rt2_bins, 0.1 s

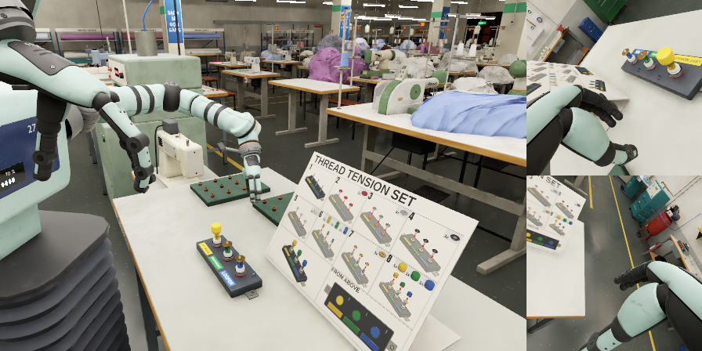R 468 -309 1225, 0 0 -100, 100 0 0, 81, tips 13 -10 103, 18 89 104, 3 90 105. L 491 323 914, 1 -3 -100, -45 89 -3, 34, tips 13 -16 105, 20 -62 105, 6 -63 106. Base. Camera 664 -575 1336, -14 92 -37, 99 15 -1

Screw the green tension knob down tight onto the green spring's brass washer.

0 128 128 128 128 128 128 0 128 128 128 128 128 128 128 128 128 132 135 128 127 128 143 147 128 128 128 128 128 128 128 128 128 128 128 128
